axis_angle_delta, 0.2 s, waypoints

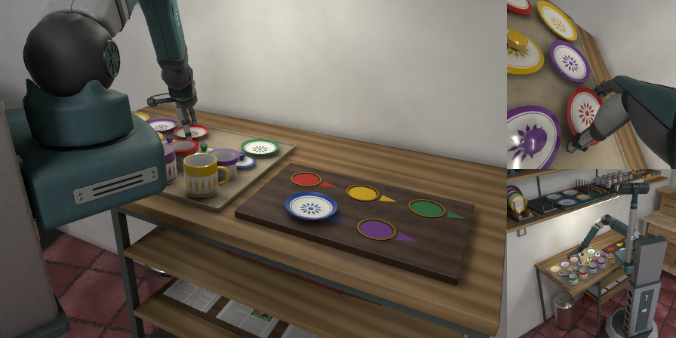R 485 467 19, 14 -6 -99, 53 85 3, 96, tips 17 -12 123, 22 106 122, 4 105 123. Base. Camera -105 -607 484, 55 71 -44, 79 -61 0

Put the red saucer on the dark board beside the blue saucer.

position: 0.0 0.1 0.0; rotation: 0.19 -0.40 -0.90 0.4; gripper: 8.9; thumb: 0.0 0.9 0.2; index: 0.0 -0.5 0.2; middle: 0.0 -0.6 0.1
base: 0.1 0.0 0.1
